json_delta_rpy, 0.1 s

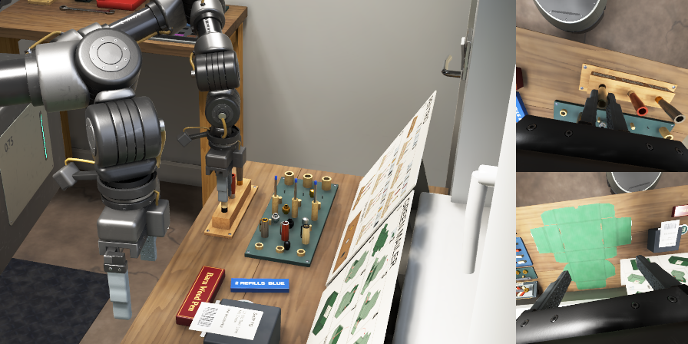R 458 -425 383, 0 0 -100, 0 100 0, 110. L 440 277 83, 0 0 -100, 12 99 0, 15. Base. Camera 726 -1231 1022, -12 86 -50, 99 14 1

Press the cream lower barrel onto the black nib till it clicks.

{"left": {"grip": 0.23}}
